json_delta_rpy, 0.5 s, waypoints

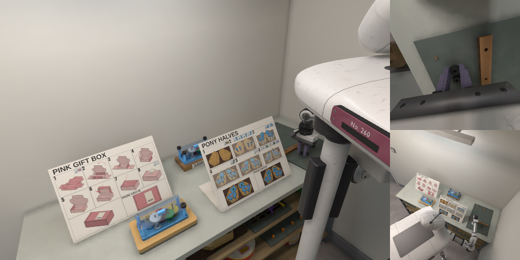R 682 -101 38, 0 0 -100, 84 54 0, 21. Base. Camera -270 436 730, 89 2 -46, -3 -100 -9

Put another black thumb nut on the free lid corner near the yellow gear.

{"arm": {"position": {"x": -130.9, "y": 126.0, "z": 85.3}, "rotation": {"roll": 0.1, "pitch": 0.1, "yaw": 32.1}, "grip": 0.00}}
